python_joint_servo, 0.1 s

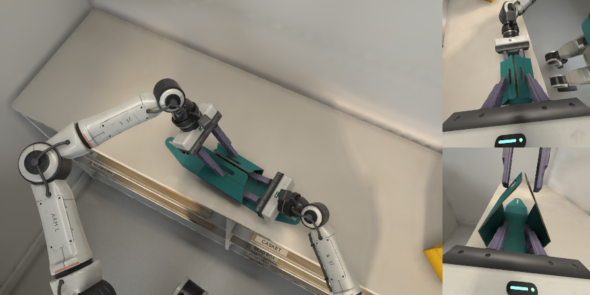R joints 62 13 -67 74 -68 46 -57, 506 182 17, -3 93 -36, 100 3 0, 44. L joints 118 55 -110 86 -44 76 -61, 501 209 122, 3 -58 -81, -100 -5 0, 55. Torso joints 195. Base. Camera 225 28 996, 32 23 -92, 57 -82 0
right.servo_j([1.091, 0.221, -1.173, 1.295, -1.189, 0.809, -0.999])
right.gripper.move(0.044)
left.servo_j([2.063, 0.961, -1.926, 1.499, -0.765, 1.331, -1.071])
left.gripper.move(0.055)
torso.move(0.195)
base.move(0.000, 0.000, 0.000)

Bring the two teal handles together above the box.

right.servo_j([1.092, 0.219, -1.182, 1.289, -1.197, 0.813, -0.996])
left.servo_j([2.060, 0.961, -1.925, 1.489, -0.767, 1.345, -1.080])
left.gripper.move(0.025)
